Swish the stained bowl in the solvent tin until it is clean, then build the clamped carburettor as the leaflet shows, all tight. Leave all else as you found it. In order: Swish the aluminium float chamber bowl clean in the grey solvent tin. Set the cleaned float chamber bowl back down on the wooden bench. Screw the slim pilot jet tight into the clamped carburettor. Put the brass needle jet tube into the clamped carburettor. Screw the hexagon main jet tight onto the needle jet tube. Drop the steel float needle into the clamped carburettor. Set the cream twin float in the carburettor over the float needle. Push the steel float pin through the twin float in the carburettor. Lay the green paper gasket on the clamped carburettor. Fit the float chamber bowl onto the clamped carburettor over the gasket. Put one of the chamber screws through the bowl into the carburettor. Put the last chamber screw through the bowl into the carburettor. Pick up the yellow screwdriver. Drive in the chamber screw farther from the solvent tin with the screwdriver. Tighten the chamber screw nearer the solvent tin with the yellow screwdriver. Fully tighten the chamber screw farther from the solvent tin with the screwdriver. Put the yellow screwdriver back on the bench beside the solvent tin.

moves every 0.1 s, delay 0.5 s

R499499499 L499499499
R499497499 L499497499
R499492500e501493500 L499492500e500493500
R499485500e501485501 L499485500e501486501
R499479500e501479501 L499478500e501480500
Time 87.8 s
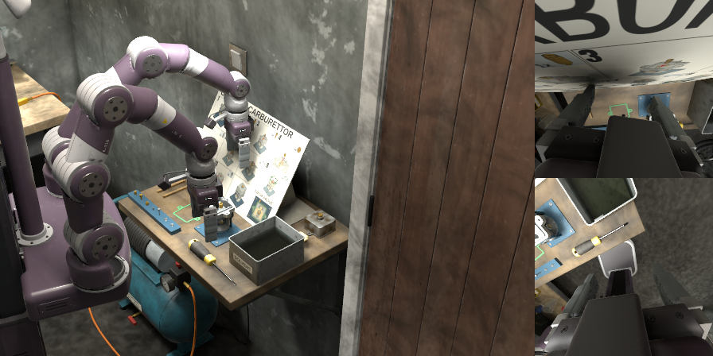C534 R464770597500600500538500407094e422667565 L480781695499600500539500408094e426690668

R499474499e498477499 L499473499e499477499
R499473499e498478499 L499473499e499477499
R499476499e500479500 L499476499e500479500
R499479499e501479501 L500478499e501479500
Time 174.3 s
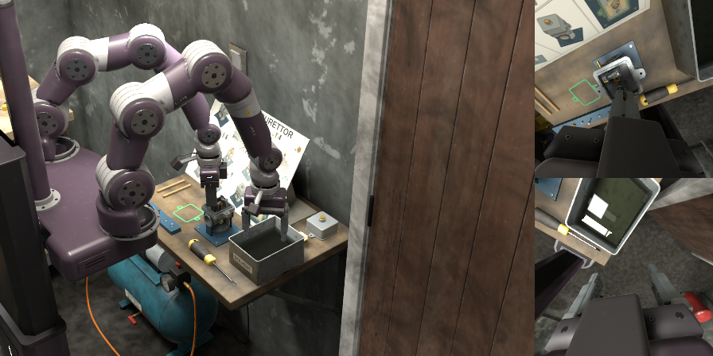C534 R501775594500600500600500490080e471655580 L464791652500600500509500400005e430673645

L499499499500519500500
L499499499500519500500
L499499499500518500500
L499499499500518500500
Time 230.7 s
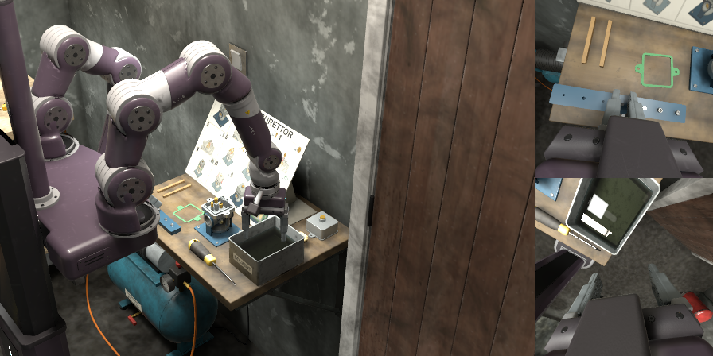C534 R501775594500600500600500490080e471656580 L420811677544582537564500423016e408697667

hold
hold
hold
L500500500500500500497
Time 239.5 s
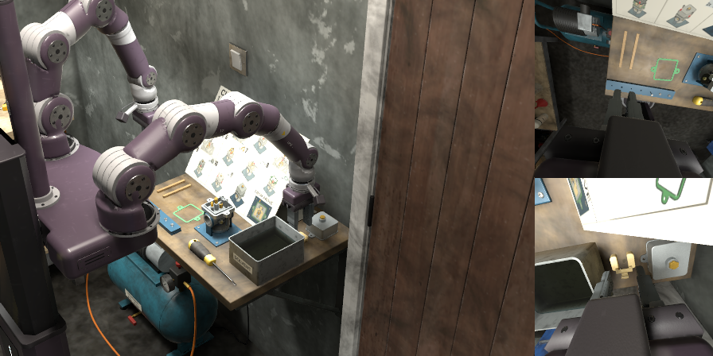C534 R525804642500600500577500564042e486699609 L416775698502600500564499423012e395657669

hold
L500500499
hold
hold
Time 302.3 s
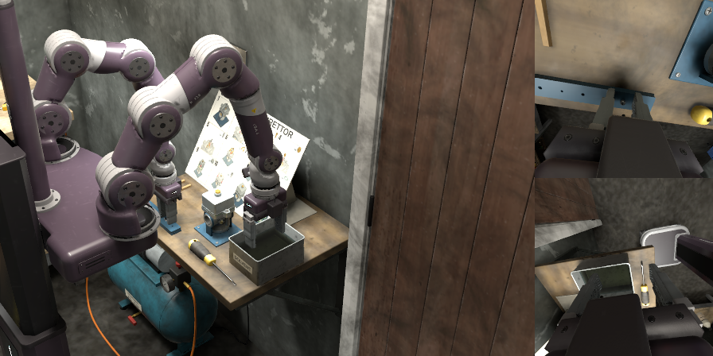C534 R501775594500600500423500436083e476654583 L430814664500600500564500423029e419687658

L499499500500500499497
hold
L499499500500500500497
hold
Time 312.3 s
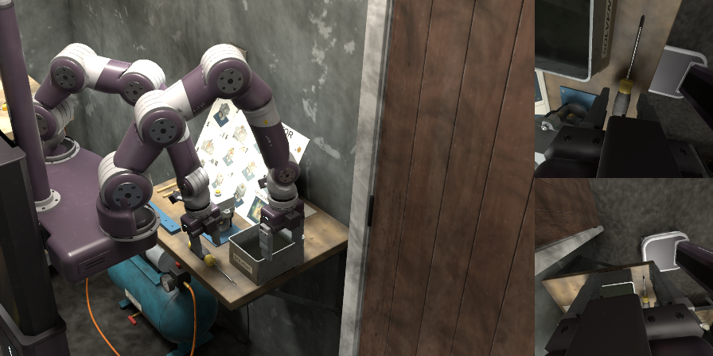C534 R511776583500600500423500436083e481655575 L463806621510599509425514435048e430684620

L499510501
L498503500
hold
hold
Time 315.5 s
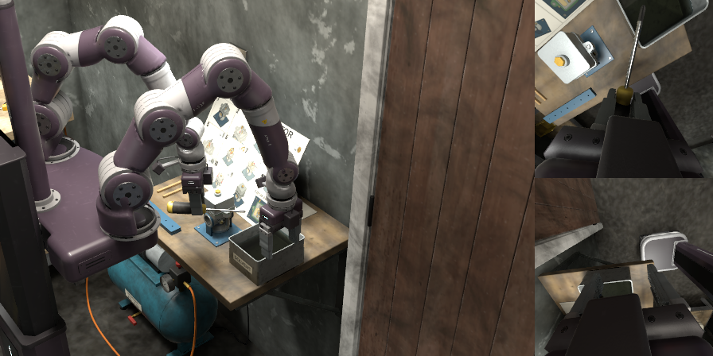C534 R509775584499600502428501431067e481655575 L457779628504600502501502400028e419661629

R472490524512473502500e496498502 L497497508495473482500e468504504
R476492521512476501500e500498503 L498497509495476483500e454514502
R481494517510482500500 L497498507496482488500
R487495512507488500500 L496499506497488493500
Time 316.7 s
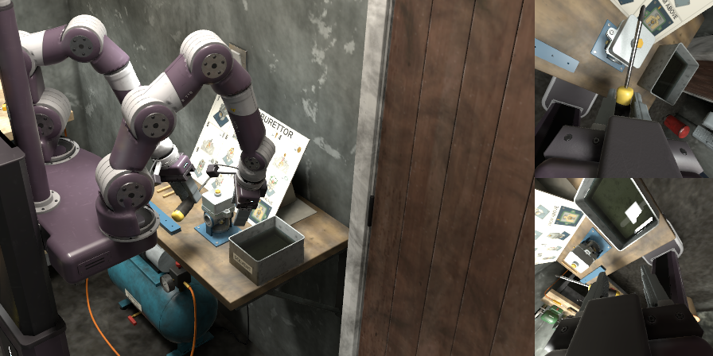C534 R484767608477593530512533407057e472650580 L453778638540592502582465455028e398663634

R467488531522470494500 L493498508470471491500
R465487532524469493500 L492498507466471493500
R466487530523471492500 L492497507463473495500
R469488526522474492500 L492497507463475496500
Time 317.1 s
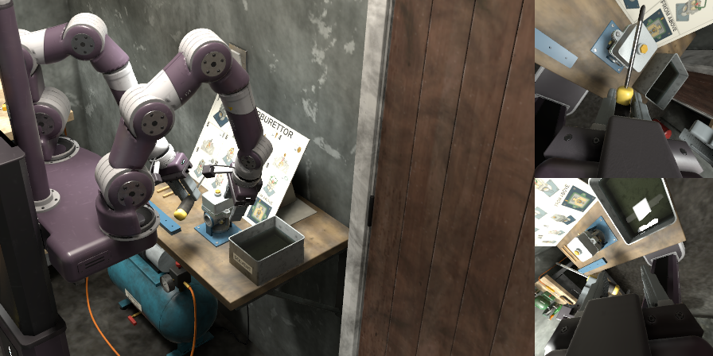C534 R479766612473590534526541412057e471650581 L452778639546589503585457470028e398662635

R476490521518480494500 L493498507466476498500
R482493515513485496500 L493498507471478501500
R489496508508492498500 L494498506479482503500
L495499505487487503500
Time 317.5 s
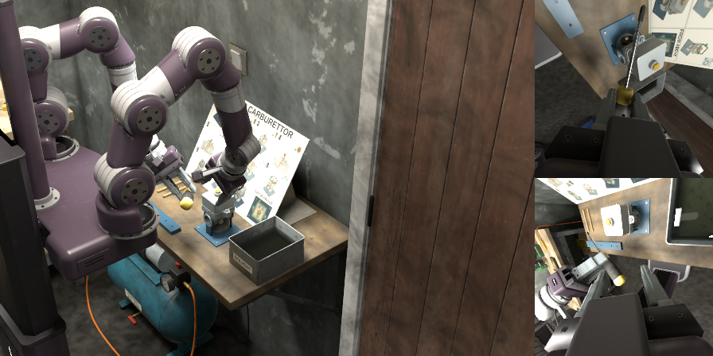C534 R466761625463580547561559447057e468650584 L449777642558581487580447527028e403662644

L497499502493492502500
R499499498500500500500
hold
hold
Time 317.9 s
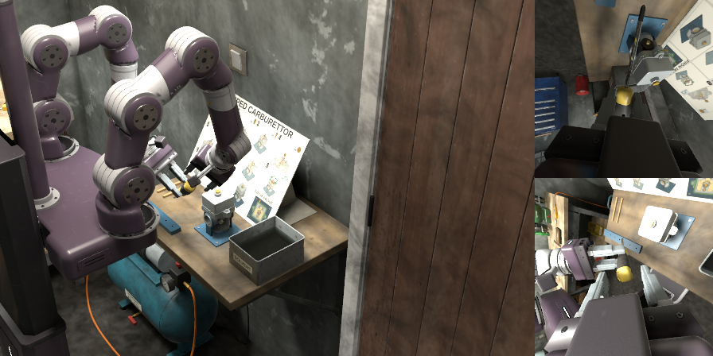C534 R457758633456572553576562479057e464651587 L447776646566570473562469572028e406666659

hold
hold
R493507505500500500497
R488516512500500500492
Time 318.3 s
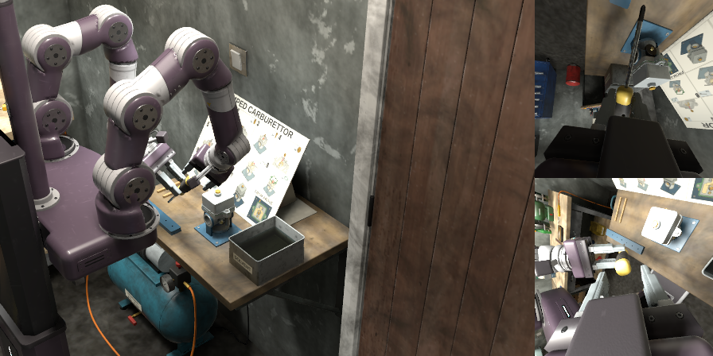C534 R456758633456572554576562481057e464651587 L446776646567569473556477580028e406667662

R485521516
R485521516500500500494
R486519514
R488516512
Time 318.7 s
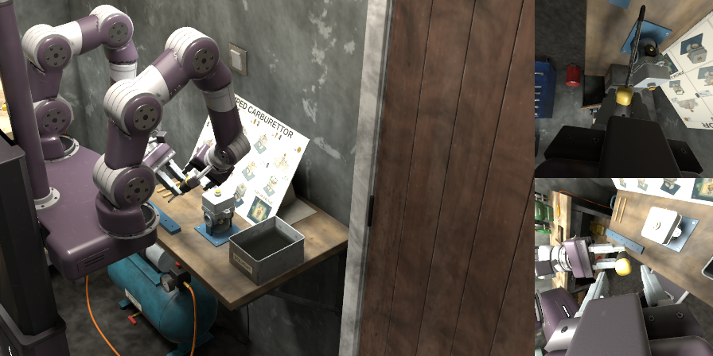C534 R456758633456572554576562481057e464651587 L446776647567569473556477580028e406667662

R493510507
R497503502500500500500
hold
hold
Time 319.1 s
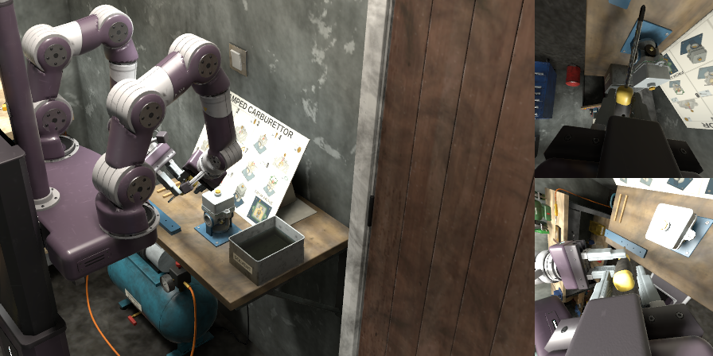C534 R450767640455572553576562481043e464658595 L446776647567569473556477580028e406667662

hold
R499500499
R499500499500500500460
R499499499500500500460
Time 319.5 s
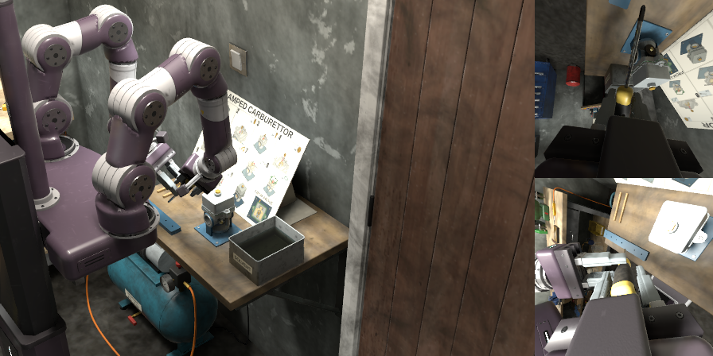C534 R448771642455572553576562481043e464662599 L446776647567569473556477580028e406667662

R500499499500500500467
hold
hold
R499499500500500500500
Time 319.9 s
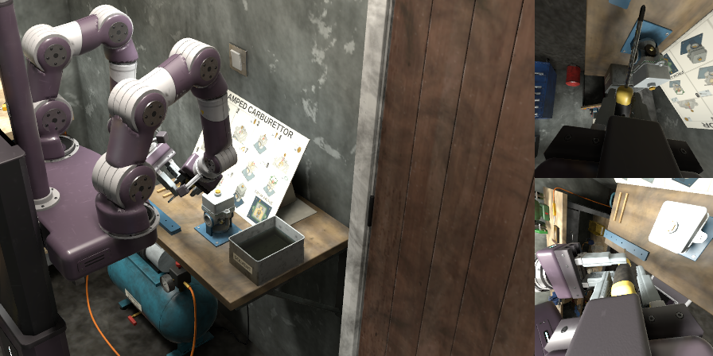C534 R448771642455572553576562481043e464662599 L446776647567569473556477580028e406667662

hold
hold
hold
hold
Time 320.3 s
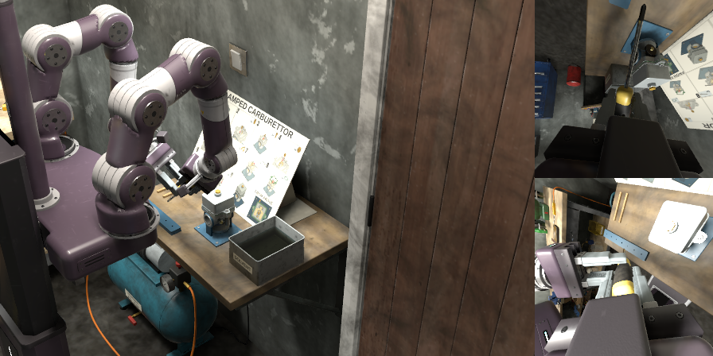C534 R448771642455572553576562481031e464662599 L446776647567570473556478580028e406667662

hold
hold
L499500499500500500522
hold
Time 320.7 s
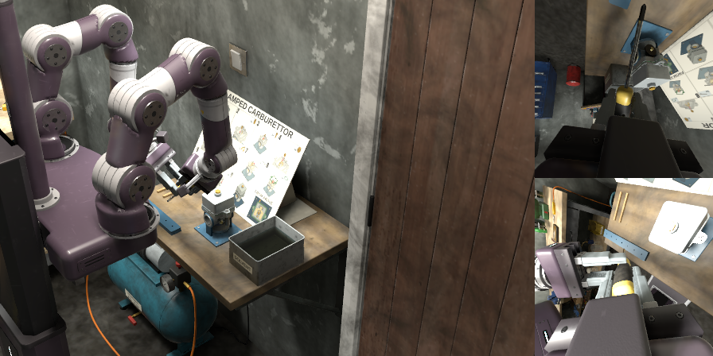C534 R448771642455572553577562482031e464662599 L446776647567569473556477580028e406667662

hold
hold
L496495501
L488487505
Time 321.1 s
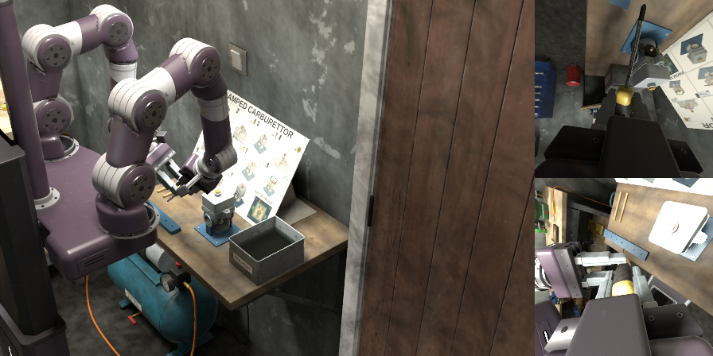C534 R448771642455572553577562482031e464662599 L446776647567569473556477580028e406667662

R500498500501497497500 L482483514
R500496502503492493500 L480486525
R501495504504485488500 L481492537
R502493507505479483500 L485500545
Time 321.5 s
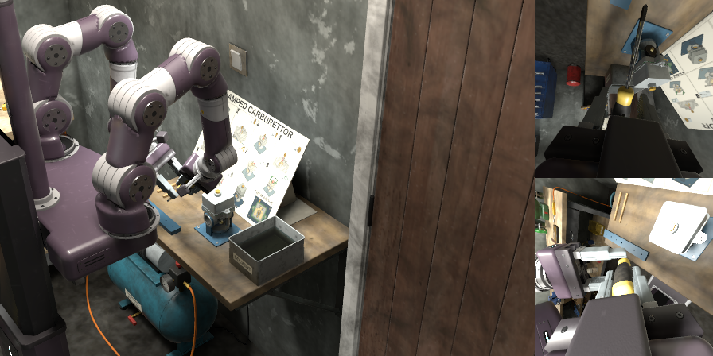C534 R448771642455572553576562481031e464662599 L446776647567569473556478580050e406667662

R503492508506474480500 L489504544
R504491509507472478500 L491505535
R505490509508471477500 L494503522
R504490509508470478500 L497501509
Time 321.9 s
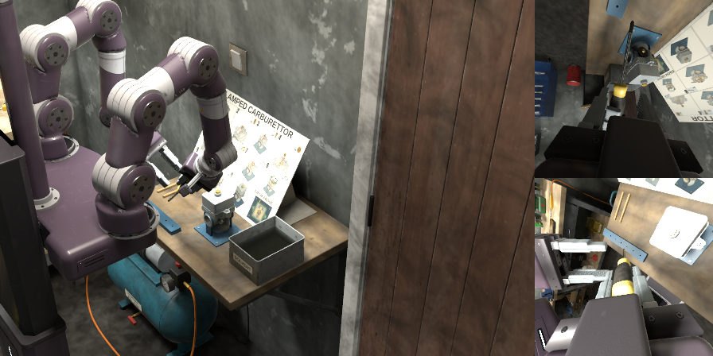C534 R448770643456573551581557489031e463661599 L439770654567569473556477580050e399662666

R504490508506469479500
R505490509505468479500
R505490510505467480500
R505490509504467482500
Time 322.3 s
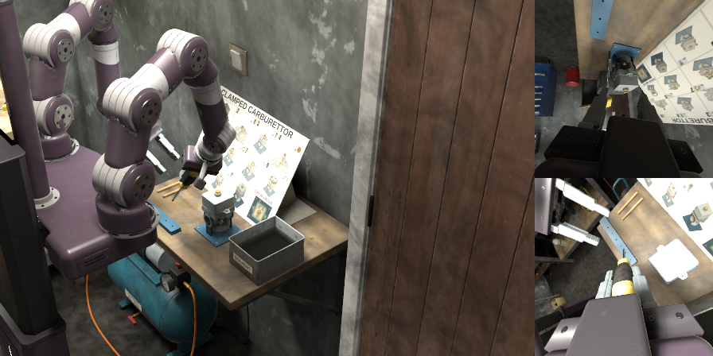C534 R450767647461582542592530527031e458657599 L434772671567569472556478580050e392663678

R505490509503467483500
R504490508502466484500
R504490508501466485500
R505490508500465486500
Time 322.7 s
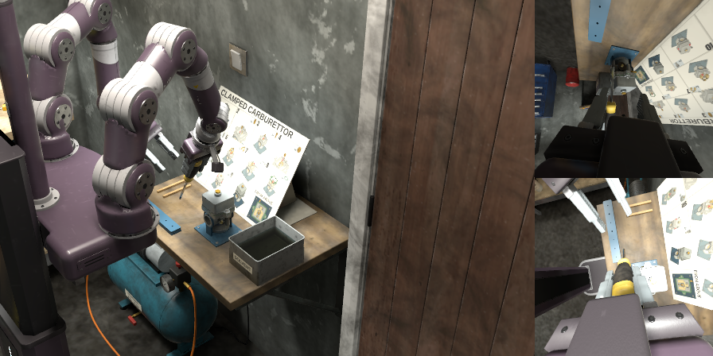C534 R452763651470589533573499568031e452653600 L434772672567569473556477580050e391664680

R505490509499464487500
R505490509498464488500
R505490508498464489500
R505490508497464490500
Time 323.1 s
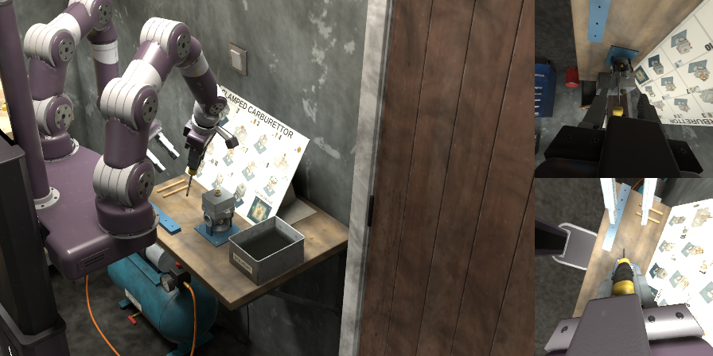C534 R454760656478595524529483594031e449651602 L434772672567569473556478580050e391664680

R505490508497465491500
R504490508496467491500
R504491507497472492500
R503494504498479495500
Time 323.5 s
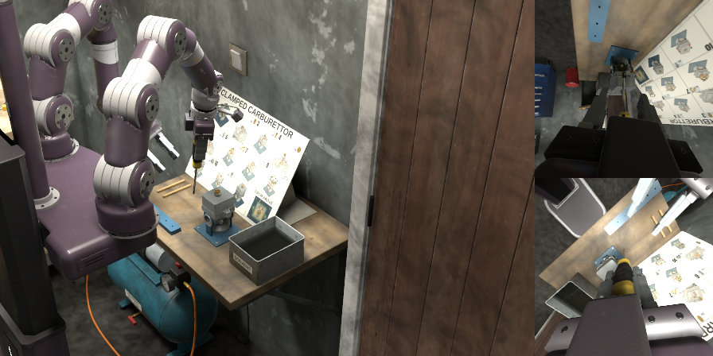C534 R457756660486598512475485596031e446651605 L434772672567569473556478580050e391664680

R502496502499487497500
R501498500
hold
hold
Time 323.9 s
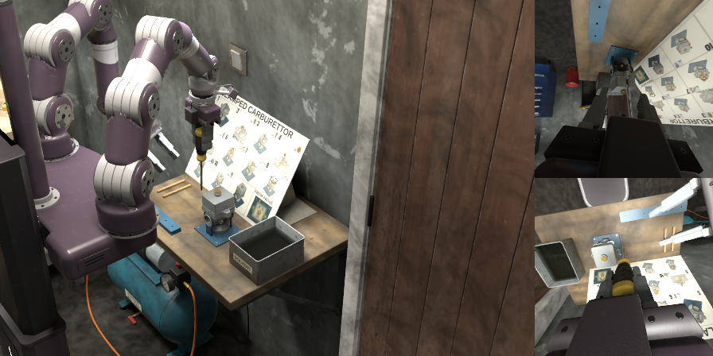C534 R459752664496600502430496572031e444653609 L434772672567569473556477580050e391664680

hold
hold
L500499498
R500499497500499500500 L501498497
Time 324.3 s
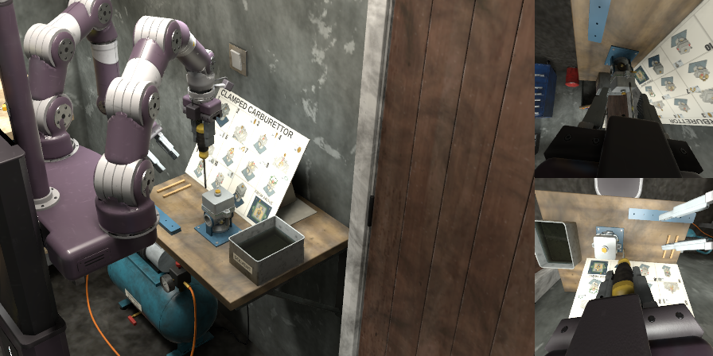C534 R460751665500600499420500559031e443653611 L434772672567569473556478580050e391664680

hold
R500499497 L501499498
hold
hold
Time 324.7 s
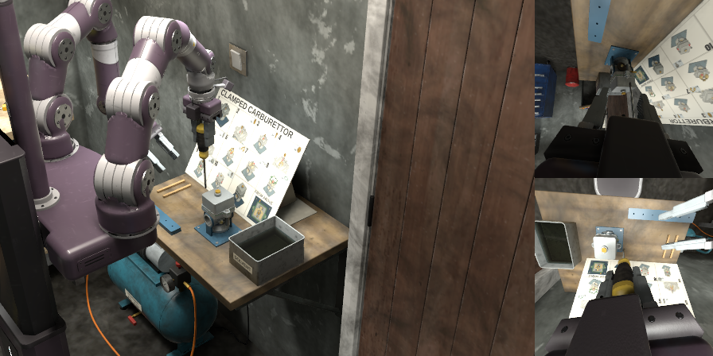C534 R460751665500600500420500560031e443654611 L434772672567569473556478580050e391664680

hold
R501500497
R503501495
R504501495
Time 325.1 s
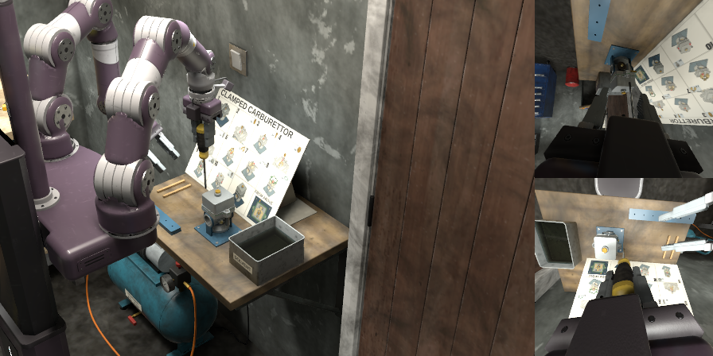C534 R460751665500600499419500559031e443653610 L434772672567569473556478580050e391663680

R504501495
R503502495
R503502495
R503502495
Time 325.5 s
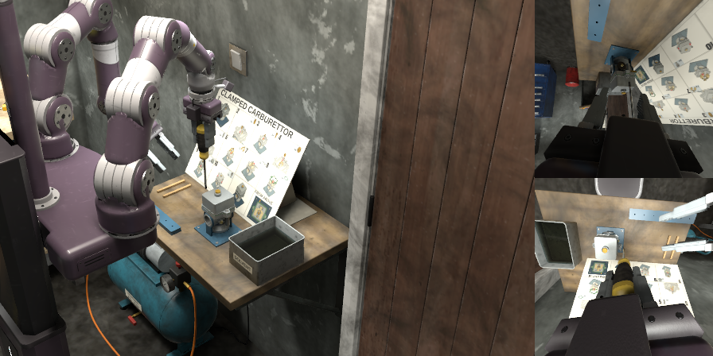C534 R460751664500600499419500559031e443653610 L434772672567569473556478580050e391663680

R502502496
R501502497
R500502498
R500502499
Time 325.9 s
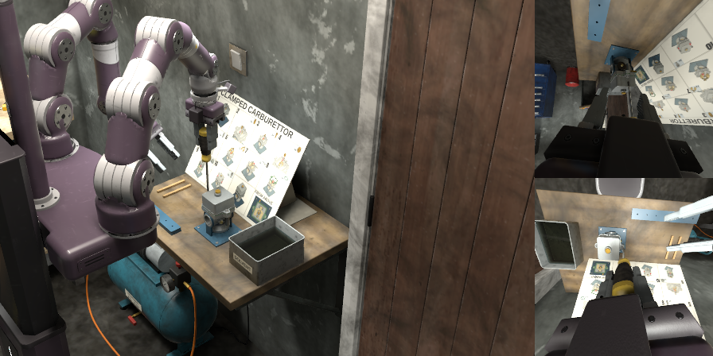C534 R462752663499600499419500559031e444653610 L434772672567569473556478580050e391663680

R500502499
R500502499
R500501498
R500501498
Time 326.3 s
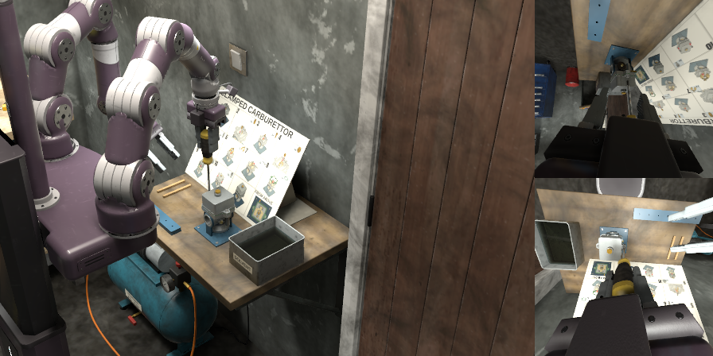C534 R462754662500600499419500559031e445654610 L434772672567569473556478580050e391663680

hold
R499501499
hold
R500500499
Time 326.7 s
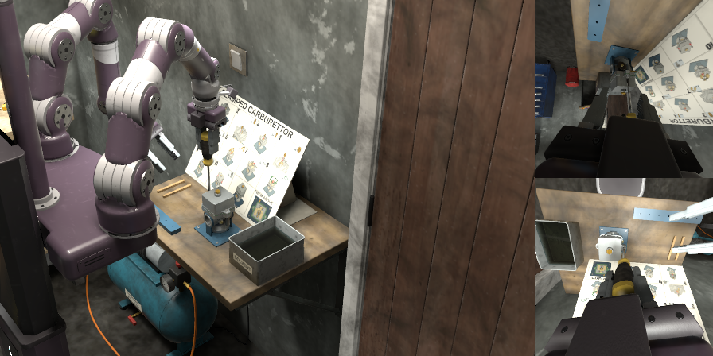C534 R462755662499600499419500559031e445654610 L434772672567569473556478580050e391663680

R500500498
R500501498
hold
R500499498500500500500
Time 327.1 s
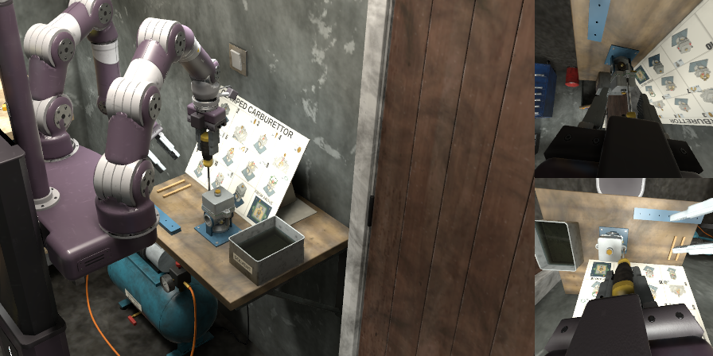C534 R462756662499600499419500559031e445655611 L434772672567569473556478580050e391663680

hold
hold
hold
hold
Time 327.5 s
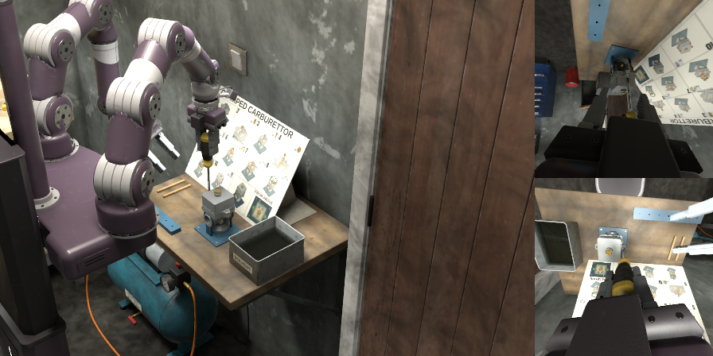C534 R462756662499600500419499559031e445655611 L434772672567569473556477580050e391663680

hold
R500500498500514499500
R500501498500527499500
R500501498500533500500
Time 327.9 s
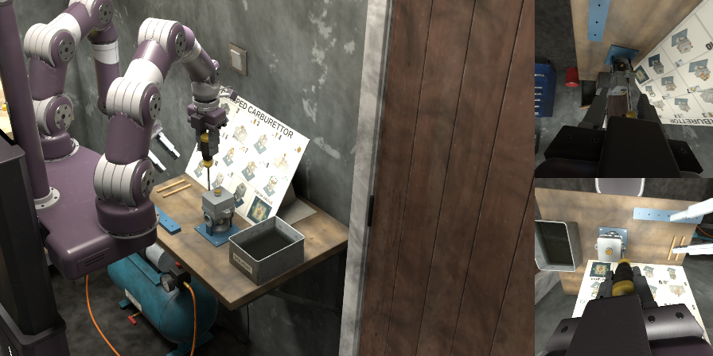C534 R462756662499600500419499559031e445655611 L434772672567569473556478580050e391663680

R500502498500534500500
R500502498500534500500
R500502498499533500500
R500502498499533500500
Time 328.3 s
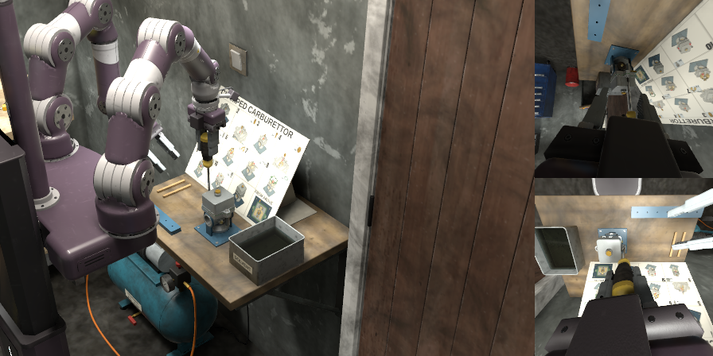C534 R462756662500600500428500569031e445655611 L434772672567569473556477580050e391663680

R500502498500533499500
R499502497500533499500
R500502498500534500500
R500502498500534500500
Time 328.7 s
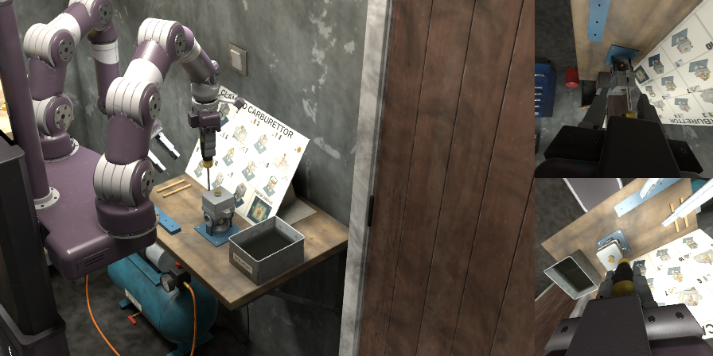C534 R462756662499600500469500595031e445655611 L434772672567569473556477580050e391663680

R500502498500533500500
R499502498500533499500
R499502498499535500500
R500502498500544500500
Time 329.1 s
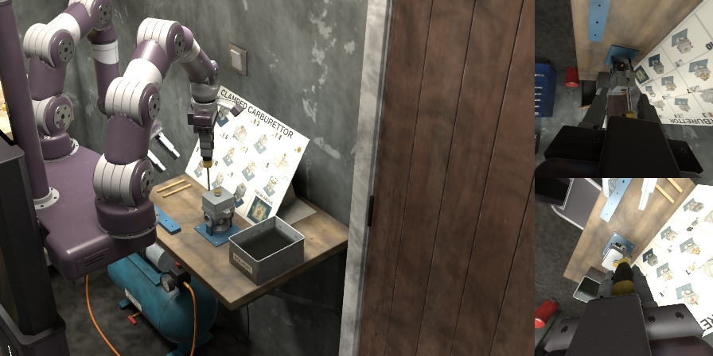C534 R462756662500600500517500599031e445655611 L434772672567569473556477580050e391663680

R500502498500551500500
R500502498500542500500
R500502499499525500500
R500502498499511500500
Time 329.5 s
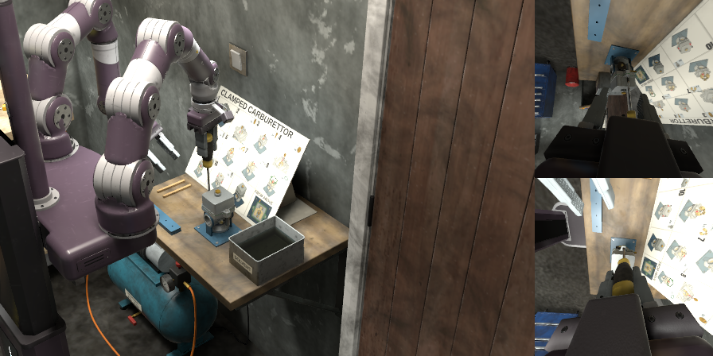C534 R462756662500600500561500579031e445655610 L434772672567569473556477580050e391663680

hold
R500502498500500499500
hold
R500502498
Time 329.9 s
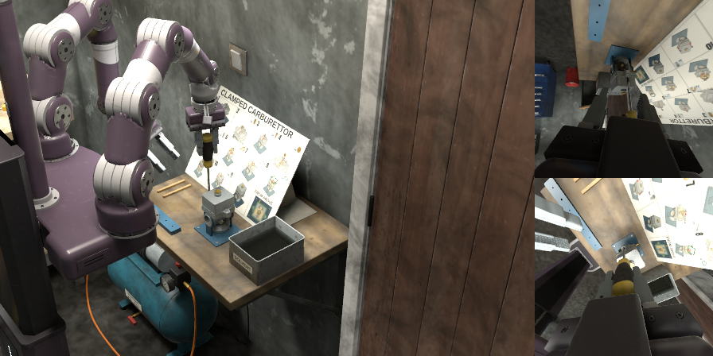C534 R462756662500600500596500529031e445655611 L434772672567569473556477580050e391663680

R500502498500504500500
R500502499500524500500
R500502499500547500500
R499502499500558499500
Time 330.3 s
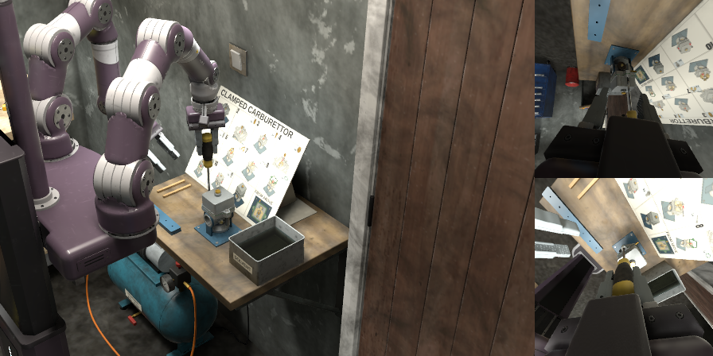C534 R462756662500600500597500523031e445655611 L434772672567569473556477580050e391663680

R500502499500560499500
R500502499500561500500
R501502499500561500500
R501502499500561500500
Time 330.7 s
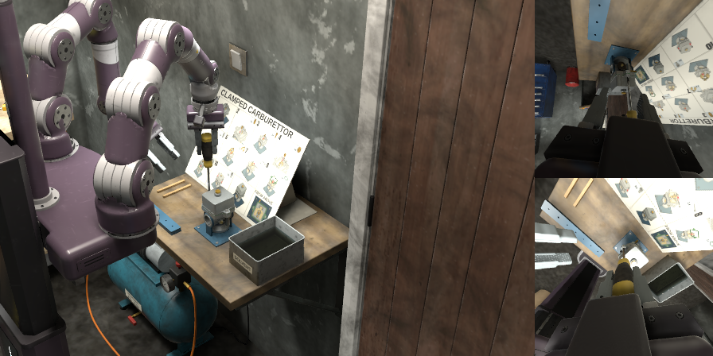C534 R462756662500600500600500500031e445655611 L434772672567569473556477580050e391663680

R501502499500562500500
R501502499500561499500
R501502498500561499500
R501502498500561499500
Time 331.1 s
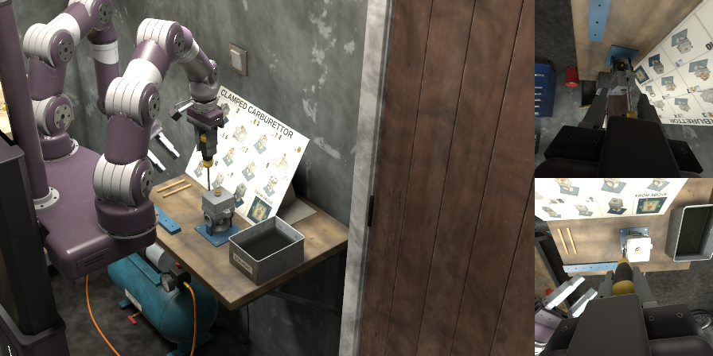C534 R462756662500600500564500423031e445655611 L434772672567569473556477580050e391663680

R501502498500562499500
R501502498500562499500
R501502497500560499500
R501502497500556499500
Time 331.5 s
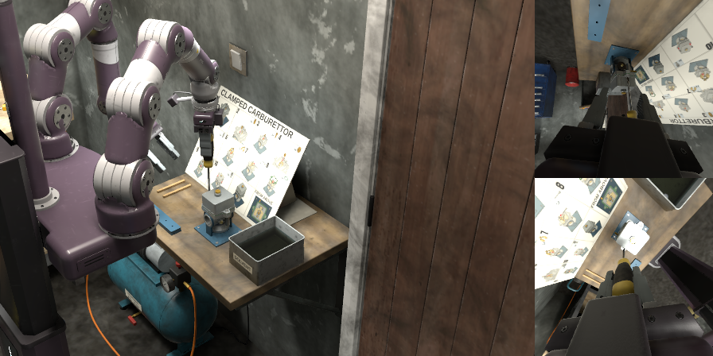C534 R462756663500600499482499402031e445656611 L434772672567569473556477580050e391663680

R501502497500548499500
R500502498500530499500
hold
hold
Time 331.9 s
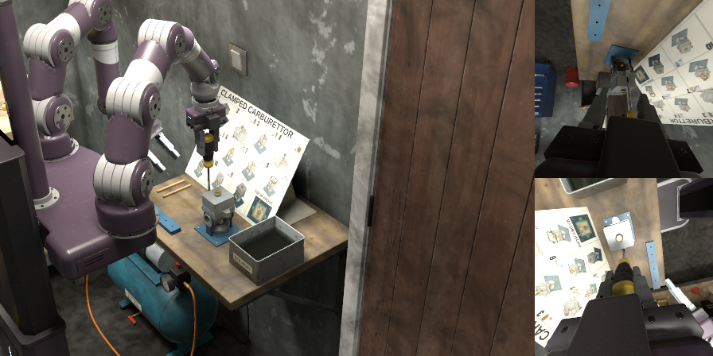C534 R462756663499600499412499453031e445656611 L434772672567569473556477580050e391663680

hold
R500498498
R499494498500496500500
R499493499500476500500
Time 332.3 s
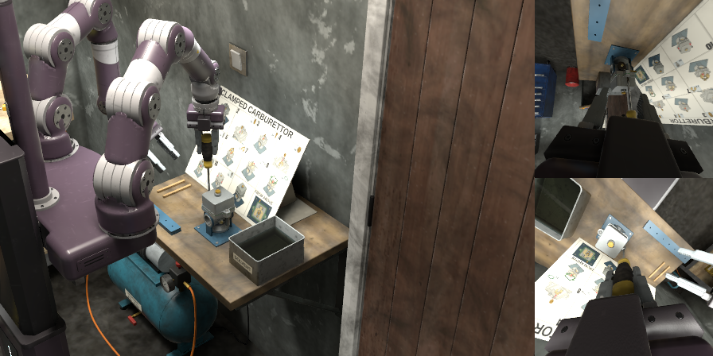C534 R462756662500600500400500508031e445655611 L434772672567569473556477580050e391663680

R499495499500453500500
R499498499500442500500
R499499499500440500500
R499499498501440500500
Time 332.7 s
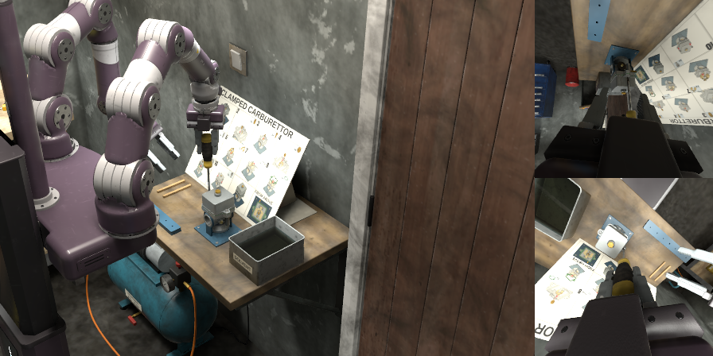C534 R462756662500600500400500507031e445655611 L434772672567569473556478580050e391663680

R499499498501440500500
R499499498500440500500
R500499498500440500500
R500499498500440500500
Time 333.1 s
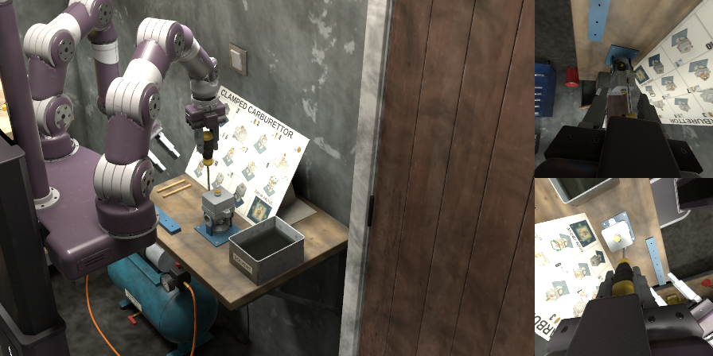C534 R462755662500600499416499445031e445655611 L434772672567569473556477580050e391663680

R500499498500439500500
R499499498500439499500
R500499498500440499500
R500499498500440500500
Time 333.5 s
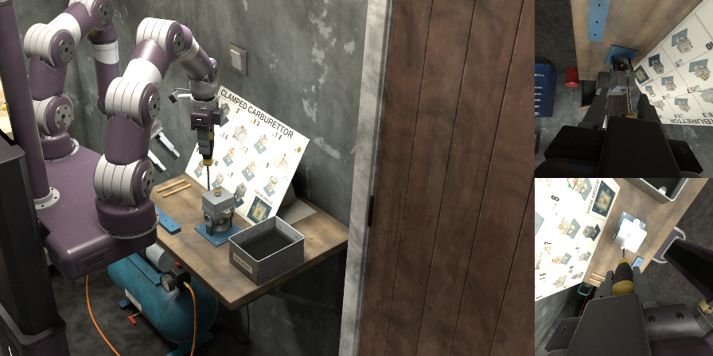C534 R461755662500600500489500401031e444654610 L434772672567569473556478580050e391663680

R500499498500440500500
R500499498500440500500
R500499498500440499500
R500499499500440499500
